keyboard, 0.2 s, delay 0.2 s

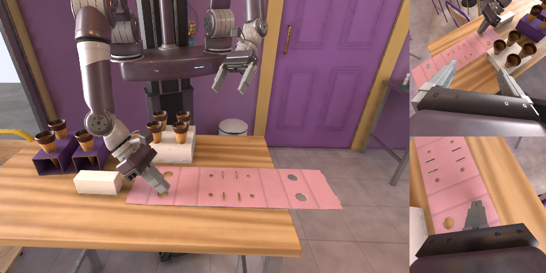R -111 427 473, 62 76 -17, -26 -1 -97, 0. L 73 239 710, -41 68 -61, -70 18 69, 94. Base. Camera 1307, 0 50 86, 100 0 0

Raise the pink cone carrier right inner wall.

R> f4 w1 z5
